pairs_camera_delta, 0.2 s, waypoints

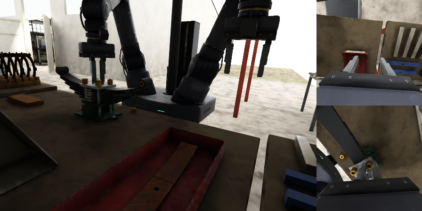R -214 -96 676, -5 96 27, -80 13 -58, 18. L 213 -88 474, -5 96 28, 85 19 -49, 66. Base. Camera 258, 5 -96 -28

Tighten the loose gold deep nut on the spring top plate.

R: position x=+0 y=+0 z=+0 rotation rx=-1.1 ry=+21.9 rz=+6.3 grip=-6 | L: position x=+0 y=+0 z=+0
